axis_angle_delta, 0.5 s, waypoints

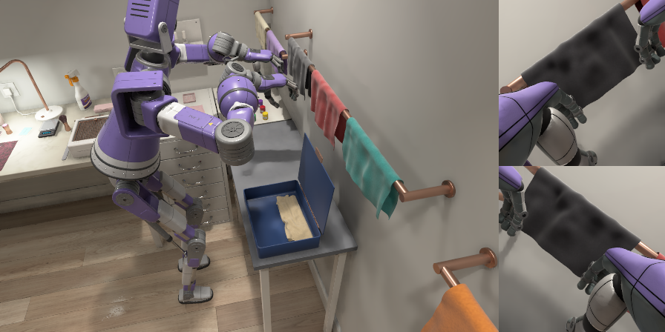R 486 -83 1120, 42 7 -91, 89 15 42, 45, tips 15 17 125, 21 76 126, 4 76 125, -13 76 121. L 483 91 1119, 41 -7 -91, -90 14 -42, 43, tips 15 -18 124, 21 -76 125, 4 -76 125, -13 -77 122. Base. Camera 232 -1137 1757, 8 75 -65, 99 -16 -6

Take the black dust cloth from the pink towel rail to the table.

right position: 1.7 0.7 15.9; rotation: -0.15 0.99 -0.02 4.7; gripper: 4.5; thumb: 0.0 0.1 0.0; index: 0.0 0.0 0.0; middle: -0.1 0.0 0.1; ring: 0.0 0.0 0.0
left position: 1.8 -0.2 15.8; rotation: 0.18 0.98 0.02 4.4; thumb: 0.0 0.0 0.0; index: 0.0 0.0 0.0
base: 0.0 0.0 0.0
